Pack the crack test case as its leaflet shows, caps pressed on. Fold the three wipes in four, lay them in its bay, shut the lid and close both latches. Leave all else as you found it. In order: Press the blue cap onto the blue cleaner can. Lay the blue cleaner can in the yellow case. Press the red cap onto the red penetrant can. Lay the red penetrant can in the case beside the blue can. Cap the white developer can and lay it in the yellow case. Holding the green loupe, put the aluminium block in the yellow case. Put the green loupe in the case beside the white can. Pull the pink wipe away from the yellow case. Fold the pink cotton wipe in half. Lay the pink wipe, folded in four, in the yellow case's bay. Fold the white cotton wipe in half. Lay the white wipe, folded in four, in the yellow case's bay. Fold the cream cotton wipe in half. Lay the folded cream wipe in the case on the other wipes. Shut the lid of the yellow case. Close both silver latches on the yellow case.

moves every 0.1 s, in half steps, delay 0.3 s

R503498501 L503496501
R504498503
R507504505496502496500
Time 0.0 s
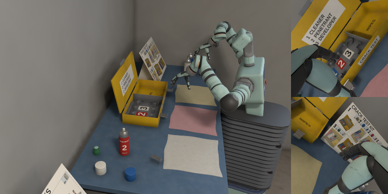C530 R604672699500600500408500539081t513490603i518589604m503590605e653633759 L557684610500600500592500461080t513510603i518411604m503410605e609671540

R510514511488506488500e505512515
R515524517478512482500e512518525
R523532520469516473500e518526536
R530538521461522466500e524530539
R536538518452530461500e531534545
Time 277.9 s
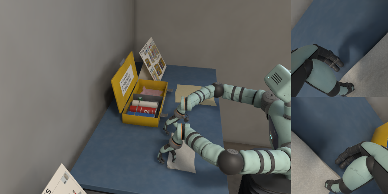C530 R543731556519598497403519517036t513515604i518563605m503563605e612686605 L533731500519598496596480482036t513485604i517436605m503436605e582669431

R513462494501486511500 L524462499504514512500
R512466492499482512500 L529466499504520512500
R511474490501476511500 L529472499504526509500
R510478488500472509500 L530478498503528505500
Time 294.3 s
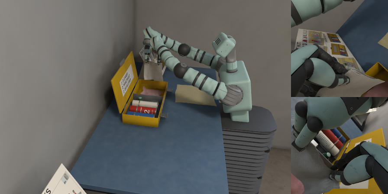C530 R507679693500600499483499401000t513531605i518543606m504542605e574664718 L527679689500600499483499401000t512470605i518459605m504458606e557657606

hold
hold
hold
hold
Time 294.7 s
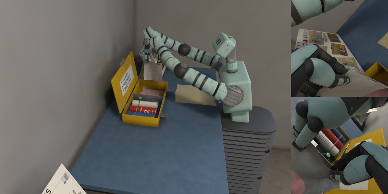C530 R507678692500600500483500401000t513531605i518543606m504542605e574664718 L527679688500600499483500401000t512470605i518459605m504458606e557657606

hold
hold
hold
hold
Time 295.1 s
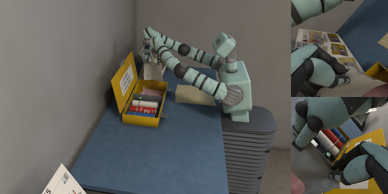C530 R507679692500600500483500401000t513531605i518543606m504542605e574664718 L527679688500600500483500401000t512470605i518459605m504458606e557657606

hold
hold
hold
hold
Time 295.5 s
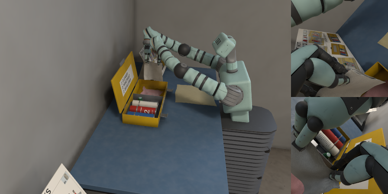C530 R507679692500600500483500401000t513531605i518543606m504542605e574664718 L527679688500600499483499401000t512470605i518459605m504458606e557657606

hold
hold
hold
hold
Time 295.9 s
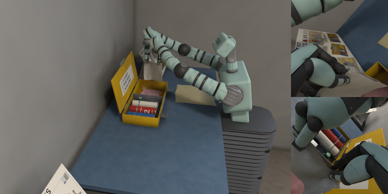C530 R507679692500600500483500401000t513531605i518543606m504542605e574664718 L527679688500600499483500401000t512470605i518459605m504458606e557657606

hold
R505502497 L503502496
R505506497 L504506498
R504512500 L505512497
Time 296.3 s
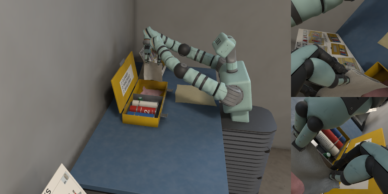C530 R507679692500600500483500401000t513531605i518543606m504542605e574664718 L527679688500600499483500401000t512470605i518459605m504458606e557657606

R504518500502500499500 L505518497
R506526499 L504528500502500499500
R507534501503500501500 L505534502504500500500
R506538504 L506536504
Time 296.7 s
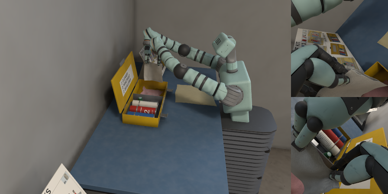C530 R507681693500600500483500401000t513531605i518543606m504542605e575667719 L527682688500600499483499401000t512470605i518459605m504458606e556659605

R504536504502500499500 L506534504504500500500
R504534504505500497500 L505534506506502499500
R505532506508500498500 L505534506506500499500
R505532506508500498500 L504532504508500498500
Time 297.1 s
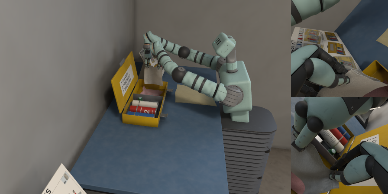C530 R508689694500600502483502402000t513531605i518543606m504542605e576673724 L528690690500600502483502401000t512470605i518459605m504458606e553665603

R504530504511500499500 L504530500512500496500
R503530496513500498500 L504528494514500497500
R503526487514500497500 L500526487514500497500
R501524479514500497500 L498526479513500498500e488532466
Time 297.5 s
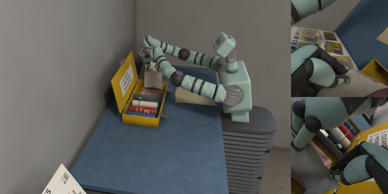C530 R508697696502600507483507402000t513531605i518543606m504542605e576677725 L528698692501600507483507402000t512470605i518459605m504458606e551671600

R499524476513500498500 L500526473511500499500e488530461
R497524472511500499500 L499524471510500497500e490532462
R498526470508500498500 L497524470510500497500
R498524470 L497524468
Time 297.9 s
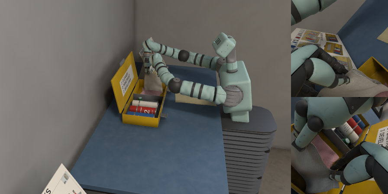C530 R508704693503598517483518403000t513531605i518543606m504542605e575679723 L528704689502599517483517403000t512470605i518459605m504458606e548678592

R498524470503498501500 L497526468502500499500
R498524470 L498524470
R497524472500500500500 L498524470
R499524471 L499524471
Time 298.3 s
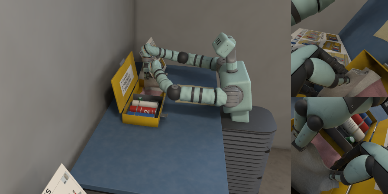C530 R507710687504597522483523404000t513531605i518543606m504541605e573682719 L527710683504597523483523404000t512470605i518459605m504458606e546684584

R499524471498500501500 L497524470497500499500
R498524470496500502500 L497524470496500500500
R497524472495500503500 L498524470494500501500
R497522472494500501500 L499522471494500501500
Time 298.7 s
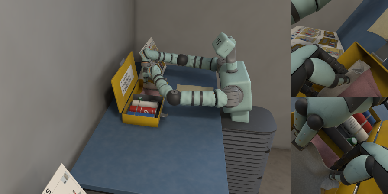C530 R506716681504597522483523404000t513531605i518543606m504541605e572685716 L526716677504597523484523404000t512470605i518459605m504458606e546688578

R498522470494500501500 L499522471494500501500
R498522470492500502500 L497522470492500502500
R497522472490500503500 L497522470492500502500
R498518479492500502500 L499518476492500502500
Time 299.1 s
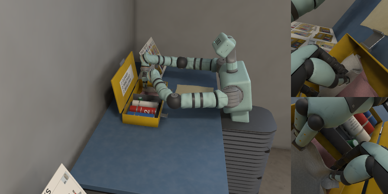C530 R504722675504598519483519403000t513531605i518543606m504541605e571689713 L525722671503598518483519403000t512470605i518459605m504458606e546690573

R500514482494500501500 L500514482492500502500
R503508487495500503500 L501508488494500501500
R504504494 L503504492
R504498498498500501500 L503500496
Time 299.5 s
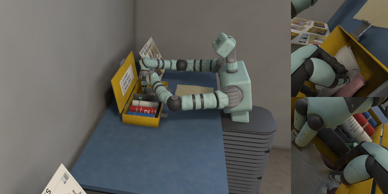C530 R503728669503599513483513402000t513531605i518543606m504541605e571693711 L524727665502599513483513402000t512470605i518459605m504458606e546691570

R502496499
hold
hold
Rt504533482 Lt505465482i497521488
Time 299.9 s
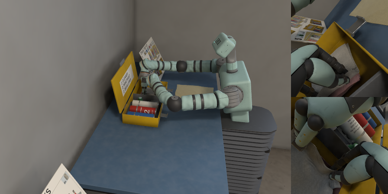C530 R503729667502599510483511402000t513531605i518543606m504541605e571694711 L523729663502599511483511402000t512470605i518459605m504458606e546691570

Rt502524488i498486493m500496496 Lt504474488i498513493m500506496
Rt500506497i499502499m499507500 Lt502494497i500496500m499494499
Rt500492500i499511500m499511500 Lt501508499i500485501m499489500
Rt500488500i500516500m500514501 Lt501511499i499484500m499488499
Rt500486500i500514499m500513500 Lt501513500i499485499m500486500
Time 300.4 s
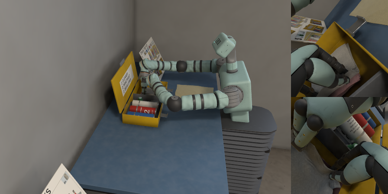C530 R503729667502599510483511402000t513532604i518544606m504543604e571694711 L523729663502599511483511402000t512469605i518457605m504456606e546691570

Rt500493500i500507500m500507501 Lt500507500i499493499m500493500
Rt500498500i500501500m500502500 Lt500502500i500498500m500497500
Rt500501500 Lt500499500i500501500m500501500
hold
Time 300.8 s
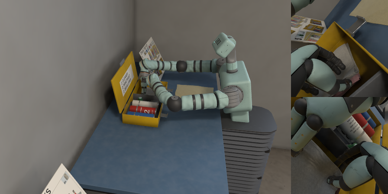C530 R503729667502599510483511402026t513520604i517559605m504558605e571694711 L523729663502599511483511402026t513480604i517441605m503441605e546691570

Li500501500
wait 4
L501496502
L502496504
hold
hold
L504498498
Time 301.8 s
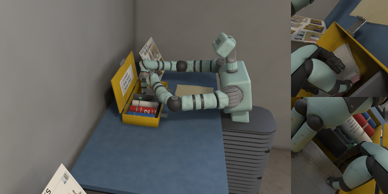C530 R503729667502599510483511402024t513521604i517558605m504558605e571694711 L523729664502599511483511402024t513479604i517442605m503442605e546691570

hold
R504494500 L502494499
R504490500 L502490499
R504484498 L503484496
R504478498 L504478496
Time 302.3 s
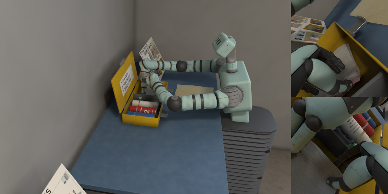C530 R503729667502599510483511402024t513521604i517558605m504558605e571694711 L523729664502599511483511402024t513479604i517442605m503442605e546691570

R504470498 L504472494
R504464498 L503464492
R506460499500502500500 L504460489
R506458499500504500500 L505460487497498499500e499472494
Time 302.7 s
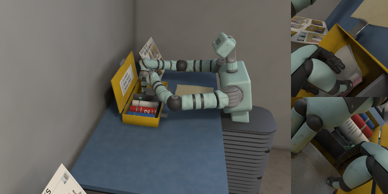C530 R503725667502599510483511402024t513521604i517558605m504558605e571692711 L524725663502599511483511402024t513479604i517442605m503442605e546689570

R510458502498508501500 L505458484497494499500e499466489
R511456504496512502500 L506458481497490499500
R512460507495516503500 L505462478496484500500
R514464511495520503500t500497500i500503500m500503500 L505466473494480501500t500504500i500496500m500496500
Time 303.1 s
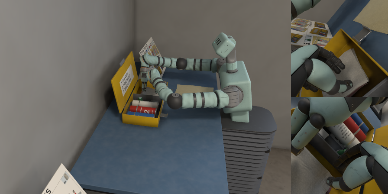C530 R504717667502599510481510402024t513521604i517558605m504558605e571688712 L524717661502600510485510402024t513479604i517442605m503442605e546682567

R516468514494524501500t500494500i500506500m500506500 L505470471493476499500t500506500i500494500m500494500
R519470515494528501500i500505500 L505472469493472499500
R521474514495530503500e520494541 L505476466493472499500
R521478516495530503500e522494540 L505478466494472501500
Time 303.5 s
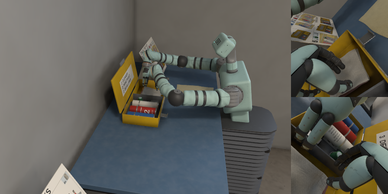C530 R506709669501600507467507406026t513520604i517559605m504559605e574686720 L524710655500600506498506400028t513481604i517440605m503441605e547675561

R523482515494530501500e523496538 L505482466496470500500
R524486513496530500500 L505488466496468500500
R526492512498530501500 L505492464497468499500
R528494511498530501500 L504494462497470499500
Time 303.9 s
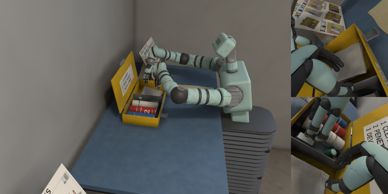C530 R510704672500600502446502416035t513516604i517563605m503563605e579684730 L525705648500600502520502402036t513485604i517436605m503436605e550667553

R528494511498532501500 L504494462497470499500
R529496510500532500500 L505496464500468500500
R529498508499530498500 L503496465500468500500
R529496508499532498500 L503496465500468500500
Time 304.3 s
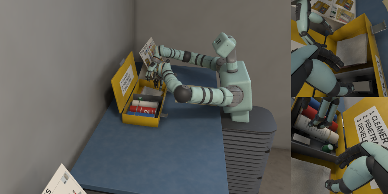C530 R515703675500600500428500431035t513515604i517563605m503563605e585683737 L525704640500600500543500410036t513485604i517436605m503436605e553662546

R527496509500532500500 L503498465500470500500
R527498509500530500500 L503498470498470501500
R526500507502530499500 L502498472498468501500
R523500506502532499500 L502500477500468500500
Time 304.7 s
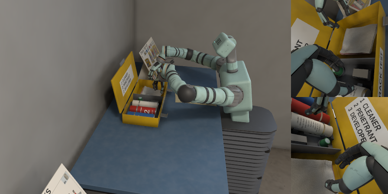C530 R521703677500600500413500451035t513515604i517563605m503563605e589679742 L526704632500600500564500423036t513485604i517436605m503436605e557659540

R521502503500532500500 L502500481500468500500
R521502503500532500500 L499500485500468500500
R521504501499532498500 L501502488500470500500
R518504500500532500500 L500502491498470501500
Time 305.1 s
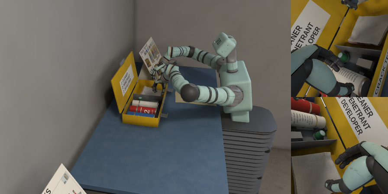C530 R526704678500600500404500473035t513515604i517563605m503564605e591676744 L526705626500600500581500441036t513485604i517436605m503436605e559656539

R519504502500530500500 L499502489498468501500
R519504502500530500500 L500502491500468500500
R515504499500526500500 L501500493500474500500
R513500498502520499500 L499500494498480501500
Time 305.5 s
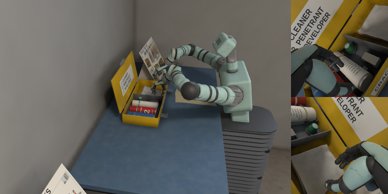C530 R530705679499600500400499497035t513515604i517563605m503564605e591672744 L525706624500600500592500462036t513485604i517436605m503436605e559653541

R511500499502514499500 L500500496498486501500
R506498499500508500500 L501498497500492500500
R504498500
hold
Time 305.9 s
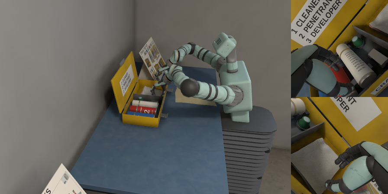C530 R533706679500600500401500515035t513515604i517563605m503564605e590669742 L524707622500600500598500479036t513485604i517436605m503436605e558651544

hold
hold
B498498500
B491493500
L505496502 B482486500
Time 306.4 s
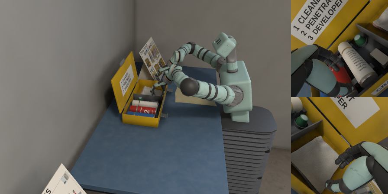C530 R533707679500600500402500517035t513515604i517563605m503564605e590668742 L524707622500600500598500482036t513485604i517436605m503436605e558651544

B474479500
B466473499
B459468499
B454464500
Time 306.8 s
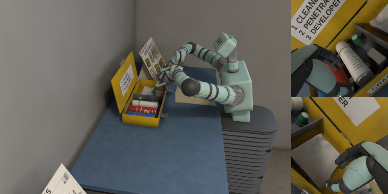C530 R539707682500600501402500517035t513515604i517563605m503564605e599668747 L530707624500600500598500482036t513485604i517436605m503436605e567651548

B450461500
B450460499
B450461499
B452463500
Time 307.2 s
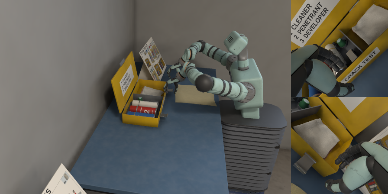C530 R561707693500600500402500517035t513515604i517563605m503564605e621668758 L552707636500600500598500481036t513485604i517436605m503436605e589651560

B457466500
B463470499
B470476499
B478483500
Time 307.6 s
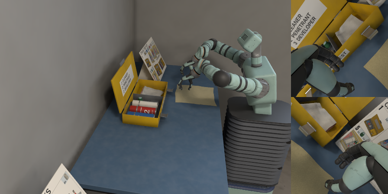C530 R585707707500600500402500518035t513515604i517563605m503563605e644669771 L576706650500600499598500481036t513485604i517436605m503436605e612651573

B487490500
hold
hold
R498498496
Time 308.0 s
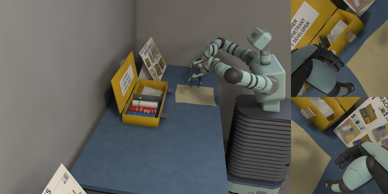C530 R599707714500600500402500518035t513515604i517563605m503564605e656669776 L590706657500600499598500481036t513485604i517436605m503436605e623652579

hold
hold
hold
hold
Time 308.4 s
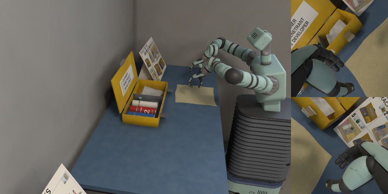C530 R598707714500600500402500518035t513515604i517563605m503564605e656669777 L589707657500600500598500481036t513485604i517436605m503436605e623651579

hold
hold
hold
R504502500 L504502500
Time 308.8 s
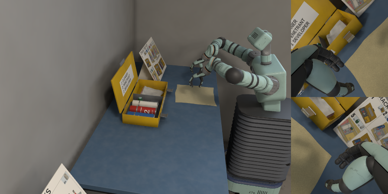C530 R599707714500600500402500518035t513515604i517563605m503564605e656669777 L590707657500600500598500481036t513485604i517436605m503436605e623651579

R504512500 L506512499
R505526497 L505526497
R504538496 L505538497
R505550497 L507550496
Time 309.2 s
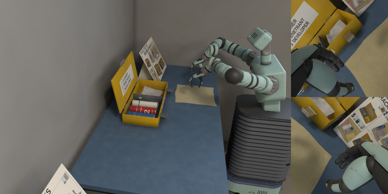C530 R599708714500600500402500518035t513515604i517563605m503564605e656669777 L590708657500600500598500481036t513485604i517436605m503436605e623652579

R507560496 L509558496
R509558496 L509558496
R507550496 L509552496500498500500
R505544497 L507546496
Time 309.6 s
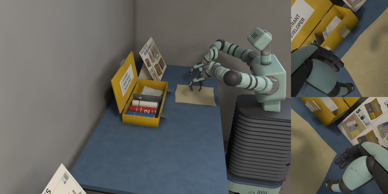C530 R600718713500600500402500518035t513515604i517563605m503564605e655676777 L591718656500600500598500481036t513485604i517436605m503436605e621658579

R504538500 L506540499
R504530500 L504530500
R504522498 L502520499
R504512498 L502512499
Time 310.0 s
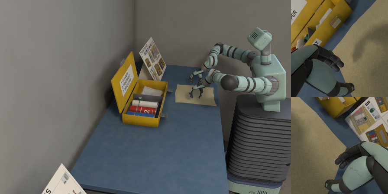C530 R601730713500600500402500518035t513515604i517563605m503564605e655682777 L592730656500600499598500482036t513485604i517436605m503436605e618664580

R502504499 L502506499
hold
hold
R502498499
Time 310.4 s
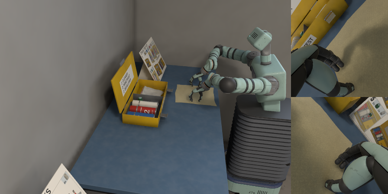C530 R601734713500600500402500518035t513515604i517563605m503564605e655685777 L592734656500600499598500482036t513485604i517436605m503436605e618666580

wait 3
L502498499
R503498501 L502502499
hold
R502498499 L503502501
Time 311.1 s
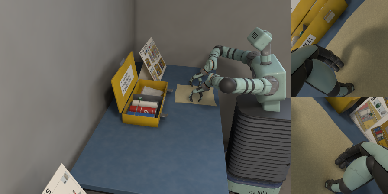C530 R601735713500600500402500518035t513515604i517563605m503564605e655685777 L592735656500600499598500482036t513485604i517436605m503436605e618666580

R502498499 L503502501
R502500499 L504502498
L504504498
R502500499
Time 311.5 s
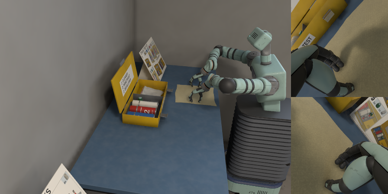C530 R601735713500600500402500518035t513515604i517563605m503564605e655685777 L592735656500600500598500482036t513485604i517436605m503436605e617667581

L502502499
Lm500500501
R500500500t500505500i500495500m500495500 Lt500495500i500505500m500504500
hold
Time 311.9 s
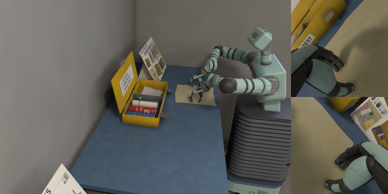C530 R601735713500600500402500518035t513515604i517563605m503564605e655686777 L592735656500600500598500482036t513485604i517436605m503436605e617667580

Ri500495500 Lm500505500
Rt500504500i500494500m500496500 Lt500496500i500504500m500504500
Ri500495500m500496500 Li500504500m500504500
Rt500503500i500494500m500496500 Lt500497500i500504500m500504500
Rt500504500i500494500m500496500 Lt500496500i500504500m500504500
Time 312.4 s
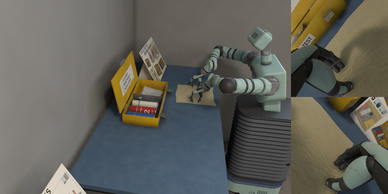C530 R601735713500600500402500518027t513519604i517559605m504559605e655686777 L592735656500600500598500482028t513481604i517440605m503440605e617667581

Rt500504500i500494500m500496500 L502500499i500504500m500504500
Rt500504500i500494499m500496500 Lt500496500i500504500m500504500
Rt500504500i500494499m500496500 L502502499t500496500i500504500m500504500
Rt500504500i500494500m500496500 Lt500496500i500504500m500504500
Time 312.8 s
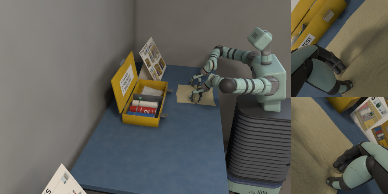C530 R601735713500600500402500518018t513522604i517552606m504554605e655686777 L592735656500600500598500482021t513479604i517445605m503445605e617667580

Rt500504500m500496500 Lt500496500i500504500m500504500
Rt500505500i500495500m500496500 Lt500496500i500505500m500504500
R502500499t500505500i500494499m500495500 Lt500496500i500505500m500504500
Rt500505500i500494498m500495500 Lt500496500i500505500m500504500
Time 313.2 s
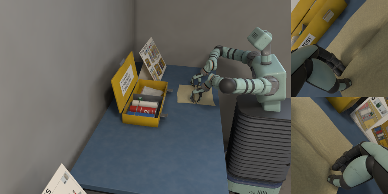C530 R601735713500600500402500518009t513526604i517546606m504550605e655686777 L592735656500600500598500482013t513475604i517449605m503450605e617667581

Rt500505500i500495498m500495500 Lt500495500i500505500m500504500
Rt500506500m500495500 Lt500495500i500505500m500504500
Rt500507499m500495500 Lt500495500i500506499m500505500
Rt500505499i500501501m500499500 Lt500494500i500506498m500505500
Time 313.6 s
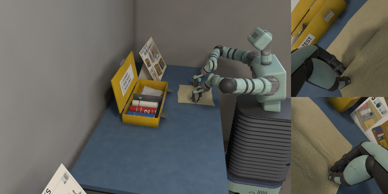C530 R601735713500600500402500518001t513530605i518541605m504544605e655686777 L592735656500600500598500482005t513472605i517454605m503454605e617667581

Rt501516494i499493497m500495497 Lt500498499m500505500
Rt503527487i498485493m501491495 Lt501490497i499507497m500503498
Rt504534481i497480489m501488493 Lt502478491i498515494m501506496
Rt504532482 L502502499t504467484i497521489m501509494
